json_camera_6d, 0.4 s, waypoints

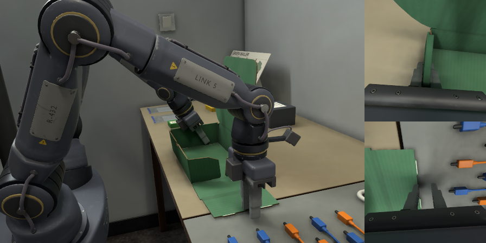R 142 179 590, 8 95 29, 25 26 -93, 25. L 77 62 984, 54 76 36, 25 26 -93, 10. Base. Camera 1173, -8 -95 -29
{"right": {"position": [0.142, 0.179, 0.590], "rotation": [0.964, -0.152, 0.220, 0.254, 0.264, -0.930], "gripper": 0.025}, "left": {"position": [0.077, 0.062, 0.984], "rotation": [0.803, -0.593, 0.052, 0.251, 0.258, -0.933], "gripper": 0.010}, "base": [0.000, 0.000, 0.000]}

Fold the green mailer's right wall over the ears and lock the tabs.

{"right": {"position": [0.143, 0.179, 0.590], "rotation": [0.965, -0.150, 0.217, 0.251, 0.265, -0.931], "gripper": 0.000}, "left": {"position": [0.079, 0.071, 0.988], "rotation": [0.794, -0.606, 0.045, 0.251, 0.259, -0.933], "gripper": 0.000}, "base": [0.000, 0.000, 0.000]}
